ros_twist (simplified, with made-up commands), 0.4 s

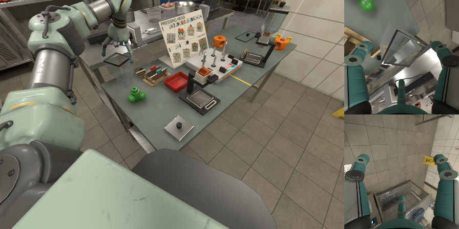R 403 -370 454, 54 -13 -83, 51 -74 44, 142, tips 0 -82 147, 71 41 147, -71 41 147. L 577 589 219, 0 39 -92, -86 47 19, 136, tips 0 77 147, 66 -38 147, -65 -38 147. Base. Head 27 52. Camera 93 34 562, 55 28 -79, 45 -89 0

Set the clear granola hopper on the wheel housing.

right_twist: {linear: {x: 0.000, y: 0.000, z: 0.000}, angular: {x: 0.00, y: 0.00, z: 0.00}}
right_gripper: {position: 0.142}
right_thumb: {thumb_x: 0.000, thumb_y: 0.000, thumb_z: 0.000}
right_index: {index_x: 0.000, index_y: 0.000, index_z: 0.000}
right_middle: {middle_x: 0.000, middle_y: 0.000, middle_z: 0.000}
left_twist: {linear: {x: 0.001, y: 0.026, z: -0.066}, angular: {x: 0.00, y: 0.00, z: 0.00}}
left_gripper: {position: 0.136}
left_thumb: {thumb_x: 0.000, thumb_y: 0.000, thumb_z: 0.000}
left_index: {index_x: 0.000, index_y: 0.000, index_z: 0.000}
left_middle: {middle_x: 0.000, middle_y: 0.000, middle_z: 0.000}
cmd_vel: {linear: {x: 0.000, y: 0.000}, angular: {z: 0.000}}
head: {pan: 0.00, tilt: 0.00}
